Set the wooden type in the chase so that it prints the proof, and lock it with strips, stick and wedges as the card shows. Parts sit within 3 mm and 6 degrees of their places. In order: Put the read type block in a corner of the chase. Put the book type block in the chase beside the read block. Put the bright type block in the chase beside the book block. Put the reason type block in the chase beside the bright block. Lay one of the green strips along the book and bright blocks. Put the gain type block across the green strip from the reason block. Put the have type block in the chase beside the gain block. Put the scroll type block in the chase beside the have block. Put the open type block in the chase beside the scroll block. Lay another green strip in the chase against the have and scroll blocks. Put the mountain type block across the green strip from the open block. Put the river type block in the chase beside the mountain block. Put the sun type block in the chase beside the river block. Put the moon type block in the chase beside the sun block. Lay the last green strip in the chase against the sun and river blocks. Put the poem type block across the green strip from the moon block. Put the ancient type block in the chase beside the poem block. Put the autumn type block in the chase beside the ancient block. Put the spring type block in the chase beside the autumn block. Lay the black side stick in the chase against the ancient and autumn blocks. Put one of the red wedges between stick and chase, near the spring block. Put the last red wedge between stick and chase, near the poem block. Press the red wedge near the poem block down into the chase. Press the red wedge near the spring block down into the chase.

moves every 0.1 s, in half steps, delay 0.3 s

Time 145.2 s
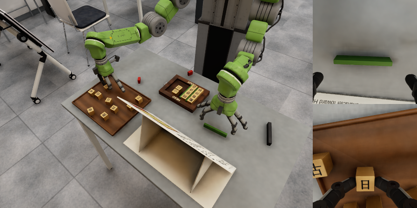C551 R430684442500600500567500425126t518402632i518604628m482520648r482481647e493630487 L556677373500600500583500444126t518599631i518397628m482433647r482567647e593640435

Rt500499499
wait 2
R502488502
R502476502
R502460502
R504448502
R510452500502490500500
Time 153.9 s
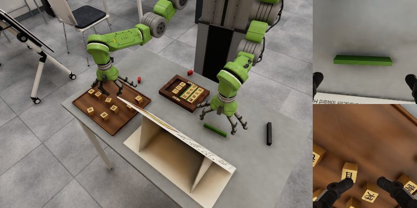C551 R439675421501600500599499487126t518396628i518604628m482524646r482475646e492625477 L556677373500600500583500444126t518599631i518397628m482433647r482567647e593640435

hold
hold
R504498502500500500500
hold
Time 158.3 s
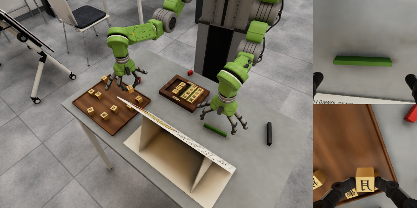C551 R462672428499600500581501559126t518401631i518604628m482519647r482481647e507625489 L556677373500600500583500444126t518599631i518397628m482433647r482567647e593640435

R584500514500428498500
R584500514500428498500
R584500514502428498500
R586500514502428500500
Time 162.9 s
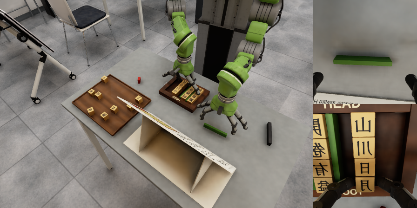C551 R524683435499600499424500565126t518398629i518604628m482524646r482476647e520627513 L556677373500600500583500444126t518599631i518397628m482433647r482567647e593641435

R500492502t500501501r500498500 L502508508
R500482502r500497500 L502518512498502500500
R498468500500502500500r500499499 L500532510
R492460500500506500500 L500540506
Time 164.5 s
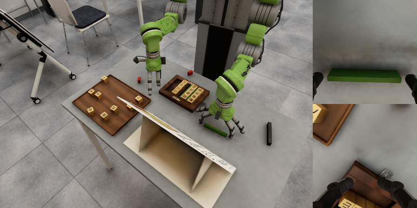C551 R486674435500600500519500598126t518400631i518604628m482525646r482476647e519627503 L556687375500600500582500443126t518599631i518397628m482433647r482567647e594644438

R420498502500574502500
R422498500500574502500
R424498498500572500500
R424498498500572500500
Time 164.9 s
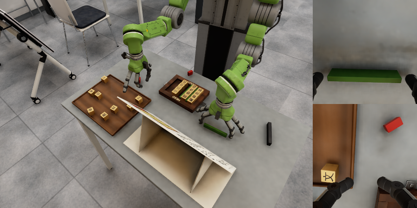C551 R470674435500600501562500578126t518400631i518604628m482525646r482476647e514628497 L556687375500600500582500443126t518599631i518397628m482433647r482567647e594644438

R424498498500572502500
R426498495500572502500
R426498493498572502500
R426498491498572502500
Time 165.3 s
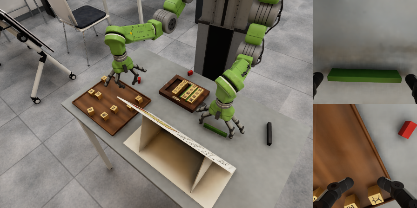C551 R451674434501600501596499528126t518400631i518604628m482525646r482476647e503629488 L556687375500600500582500443126t518599631i518397628m482433647r482567647e595644439

R426500489500572502500
R428502489500572502500
R434502489500566502500
R444504491500556502500
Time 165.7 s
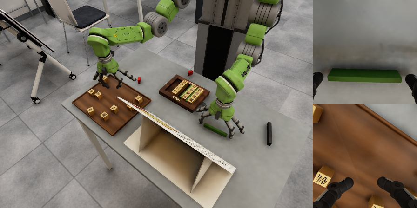C551 R435674432501600501597499474126t518400631i518604628m482525646r482476647e491628481 L556687375500600500582500443126t518599631i518397628m482433647r482567647e595645439

R460504493498540502500
R478502496498524502500
R492500500
hold
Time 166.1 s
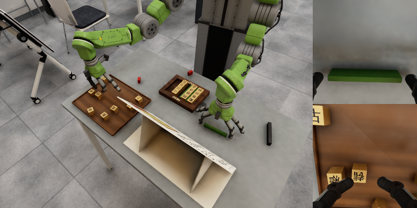C551 R422676430501600500578499437126t518400631i518604628m482525646r482476647e482625477 L556687375500600500582500443126t518599631i518397628m482433647r482567647e595645439

R504498500500500502500
hold
hold
Lm500502500r500497500
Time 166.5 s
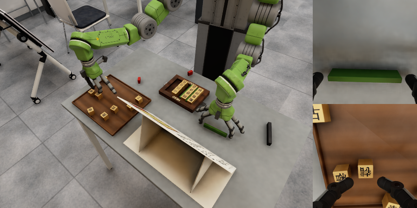C551 R421676430500600500575500433126t518400631i518604628m482525646r482476647e481625476 L556687375500600500582500443126t518599631i518397628m482433647r482567647e595645439

Lm500504501r500496501
Lr500496501
R502498502 Lm500503500r500496500
Lm500502500r500497500
Lm500502500r500497500
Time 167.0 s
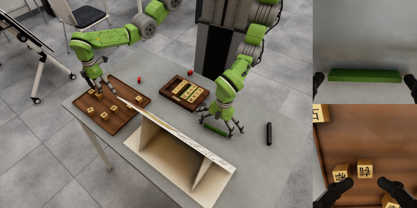C551 R421676429500600500575500433126t518400631i518604628m482525646r482476647e481625476 L556687375500600500582500443126t518599631i518397628m482436648r482563647e595645439

Lm500503500r500497500
Lr500497500
Lr500497500
Lm500503500r500497500
Lr500497500
Lr500497500
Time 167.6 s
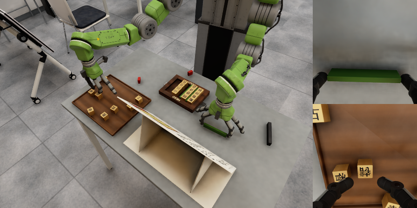C551 R421676429500600500575500433126t518400631i518604628m482525646r482476647e481625476 L556687375500600500582500443126t518599631i518397628m482440647r482559647e595645439

L502496500m500503500r500496500
L502488500
L502478502m500504500r500495500
L502460502m500505500r500494500
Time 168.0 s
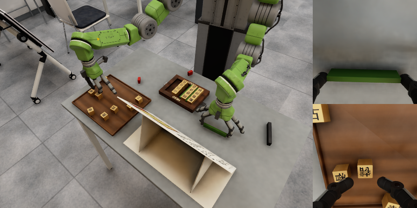C551 R421676429500600500575500433126t518400631i518604628m482525646r482476647e481625476 L556687375500600500582500443126t518599631i518397628m482440647r482558647e595645439

L502446502m500507501r500493501
L498444506500504500500
L494452516502512500500
L485470534502528500500
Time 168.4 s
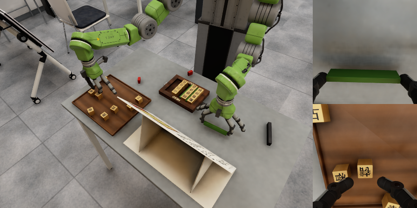C551 R421676429500600500575500433126t518400631i518604628m482525646r482476647e481625476 L556681375500600499582500443126t518599631i518397628m482440646r482557646e594642437

L473486555502544498500
L461496573502560498500
L454498585502570500500
L448498589502574500500
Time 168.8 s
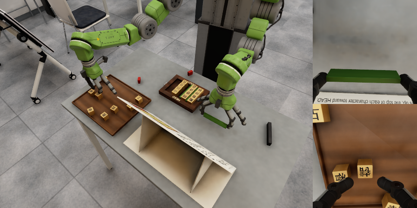C551 R421676429500600500575500433126t518400631i518604628m482525646r482476647e481625476 L553672380500600500573500431126t518599631i518397628m482440647r482557647e594637440

L446498591502576500500
L444500591502576498500
L444500591500576498500
L442500591502576500500
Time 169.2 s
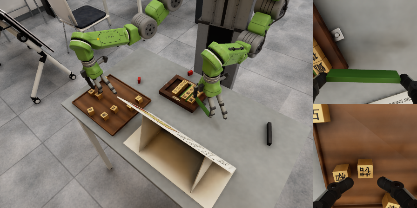C551 R421676430500600500575500433126t518400631i518604628m482525646r482476647e481625476 L544672395501600500536500407126t518599631i518397628m482440647r482557647e595636446

L440500589502576500500
L444502581502568500500
L451504571502560500500
L465508553502542502500
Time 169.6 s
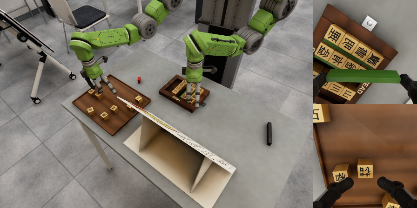C551 R421676429500600500575500433126t518400631i518604628m482525646r482476647e481625476 L530672417503600499472500404126t518599631i518397628m482440647r482557647e593634450

L479512532500526502500
L492510516500512502500
L500506504
L502502500
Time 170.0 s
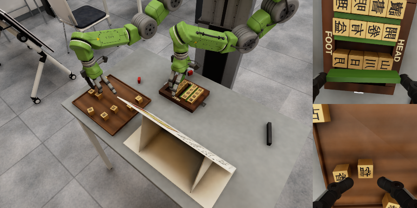C551 R421676430500600500575500433126t518400631i518604628m482525646r482476647e481625476 L521673430504600497439500420126t518599631i518397628m482440647r482557647e590634451

hold
hold
hold
L502512500504500498500
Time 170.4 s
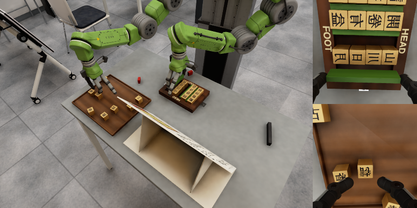C551 R421676429500600500575500433126t518400631i518604628m482525646r482476647e481625476 L520675432503600497435500424126t518599631i518397628m482440647r482557647e590635451

L502522500508500496500
L504522498508500498500
L504518498506500498500e498498496
L504512500504500498500e498496498
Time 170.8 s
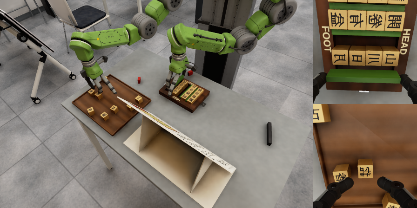C551 R421676430500600500575500433126t518400631i518604628m482525646r482476647e481625476 L519678432504600500435503424126t518599631i518397628m482440647r482557647e589635451

L502506502e498498498
L500504498502500500500
L498500494500500502500
L500502496494500506500
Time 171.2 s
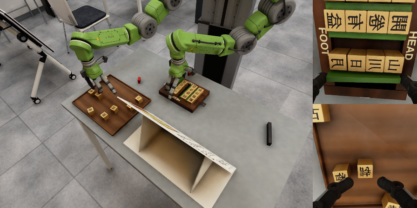C551 R421676429500600500575500433126t518400631i518604628m482525646r482476647e481624476 L520680431506600503435506424126t518599631i518397628m482440647r482557647e588635450

L502506502490500510500
L506508504492500508500m500505501r500497500
L508508502m500507501
L510506498m500509501
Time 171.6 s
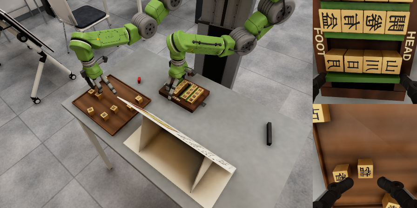C551 R421676429500600500575500433126t518400631i518604628m482525646r482476647e481624476 L519681431503600501435503424126t518599631i518397628m482439647r482556647e589636450

L514502492
L518500488m500509501r500495500
L520498486r500493501
L520498486
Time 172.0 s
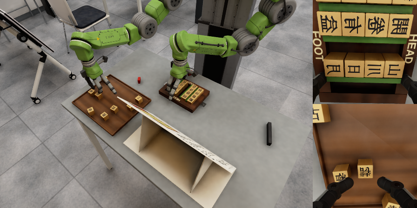C551 R421676429500600500575500433126t518400631i518604628m482525646r482476647e481624476 L521683430501600499435500424126t518599631i518397628m482441647r482558646e593638452

L516500490
L508500494
L504502498
hold
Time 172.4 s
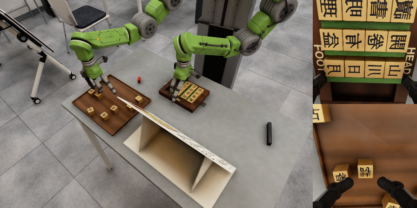C551 R421676430500600500575500433126t518400631i518604628m482525646r482476647e481624476 L524683427501600499435500424126t518599631i518397628m482442647r482558646e595638452

Lr500495500
Lm500506501r500494501
Lr500492501
Lm500497500r500500501
Lm500498500
hold
Lm500499501r500502501
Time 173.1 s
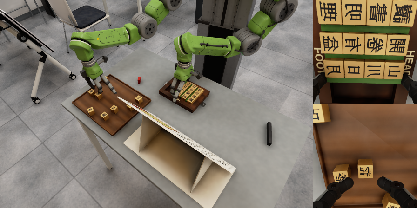C551 R421676430500600500575500433126t518400631i518604628m482525646r482476647e481624476 L524683427501600499435500424126t518599631i518397628m482440647r482558647e595638452

Lm500500501r500503500
Lr500505500
Lm500499501r500507499
Lm500498500r500509498
Lm500496500
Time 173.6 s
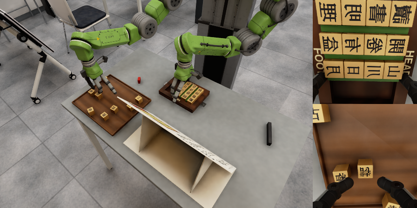C551 R421676430500600500575500433126t518400631i518604628m482525646r482476647e481624476 L524683427501600499435500424126t518599631i518397628m482438647r482560647e595638452

Lm500494499r500503500
L502502502498500500500m500492498r500499501
Lm500491497
Lm500493497
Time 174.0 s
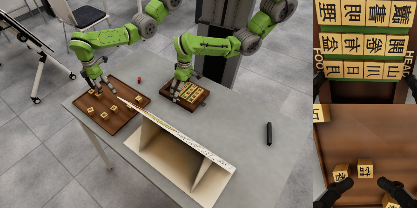C551 R421676429500600500575500433126t518400631i518604628m482525646r482476647e481624476 L524683427501600499435500424126t518599631i518397628m482437648r482568646e595638452

R502498500500498500500 L502498502m500498499r500497500
R502496502500492500500 L504490502m500503501
R500494502500484500500 L504480500m500505502
R498492504500468500500 L504468498r500501500
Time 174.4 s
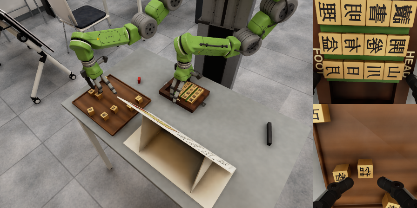C551 R421676430500600500575500433126t518400631i518604628m482525646r482476647e481624476 L524683427501600499435500424126t518599631i518397628m482428645r482568646e595638452

R496490504500454500500 L508460492500498500500
R494492506500442500500 L520464476500496500500r500502500
R492494504498434500500 L535476455500494500500
R492496504498430500500 L551488431500492500500r500501500
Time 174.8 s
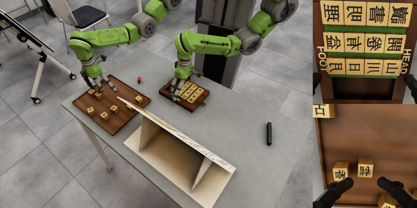C551 R420675430500600500585500448126t518400631i518604628m482525646r482476647e480623476 L525678427501600499435499424126t518599631i518397628m482432646r482565647e595636452

R492496502500430502500 L562496415500490500500
R492498500500430502500 L570500407500488498500
R492496498500432500500 L572500405500488498500
R494500498500432500500 L574500407500488500500
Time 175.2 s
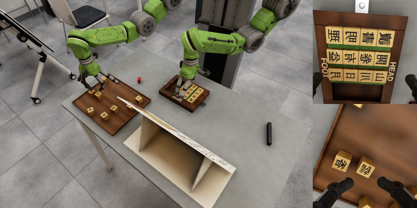C551 R418674431501600500600499495126t518400631i518604628m482525646r482476647e479621476 L533674415500600499439499420126t518599631i518397628m482432646r482567646e598634451

R494502496500432500500 L574500407498486500500
R494506496500438500500 L576500406498486498500
R494506496498446502500 L578500406498488498500
R498506498498462502500 L580500408498488500500
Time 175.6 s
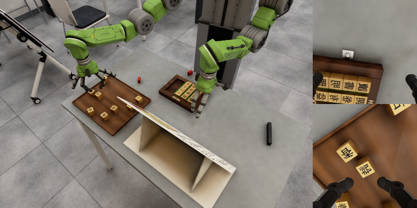C551 R416675430501600500589499545126t518400631i518604628m482525646r482476647e477619475 L548674395500600500447500415126t518599631i518397628m482432646r482568646e599633448

R500504498500478500500 L580498410498488500500
R502502500500490500500 L584498412498488500500
L586500412498488498500
L588502416498486498500
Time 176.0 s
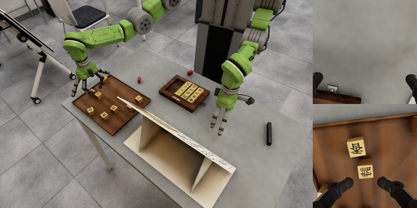C551 R414676429500600500569500573126t518400631i518604628m482525646r482476647e476618475 L564674375500600501455501411126t518599631i518397628m482432646r482568646e598631440

L586504420498486500500
L581508428498488500500
L571510439498492498500
L551510459498494498500
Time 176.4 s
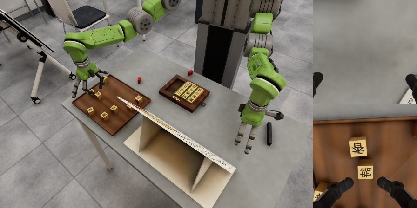C551 R415676429500600500567500575126t518400631i518604628m482525646r482476647e477618475 L582675356500600501464501407126t518599631i518397628m482432646r482568646e599629428

L532506475
L516502490498498500500
hold
hold
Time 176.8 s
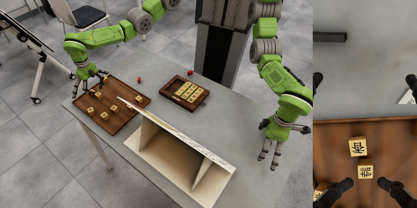C551 R415676429500600500567500574126t518400631i518604628m482525646r482476647e477618475 L596677345500600501470501405126t518599631i518397628m482432646r482568646e602628420

hold
R502508502
R502520502
R502528502
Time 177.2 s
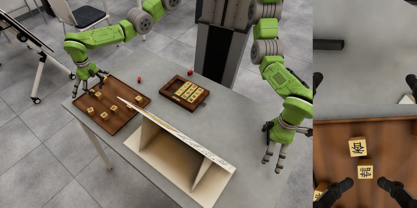C551 R415676429500600500567500574126t518400631i518604628m482525646r482476647e477618475 L597677344500600501470500405126t518599631i518397628m482432646r482568646e602628420

R500528502
R502524502
R502516502
hold
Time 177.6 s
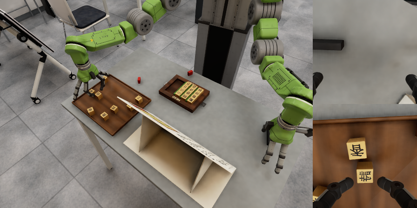C551 R415681429500600500567500574126t518400631i518604628m482525646r482476647e477619475 L597677344500600500470500405126t518599631i518397628m482432646r482568646e602628420

R500500502
hold
hold
R502498502t500506505m500496501r500504500
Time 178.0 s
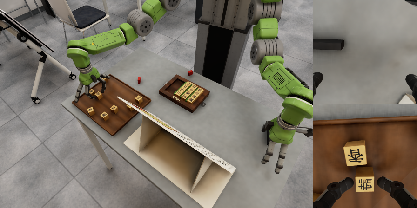C551 R415684429500600500567500574126t518400631i518604628m482525646r482476647e477620475 L597677344500600500470500405126t518599631i518397628m482432646r482568646e602628420

Rt500503503
Rt500499499r500504500
Rt500495496m500495500r500505500
Rt500495496m500495499r500505500
Rt500498498
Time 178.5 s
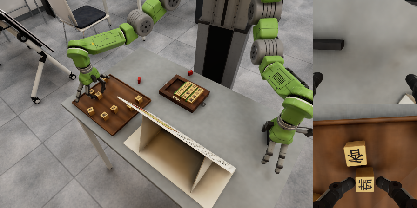C551 R415684429500600500567500574126t518403634i518604628m482522647r482479647e477620475 L597677344500600500470500405126t518599631i518397628m482432646r482568646e602628420

Rt500498499m500494499r500505500
Rt500498499m500493499r500506499
Rt500499499r500507498
Rt500498498m500492497r500508497
Rm500492497
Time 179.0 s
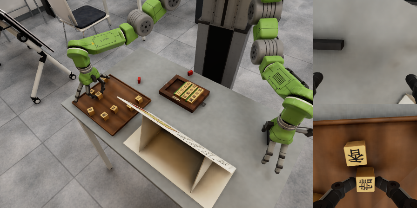C551 R415684429500600500567500574126t518399630i518604628m482520647r482481647e477620475 L597677344500600500470500405126t518599631i518397628m482432646r482568646e602628420

Rt500499499
R500496502
R502488502
R502476502
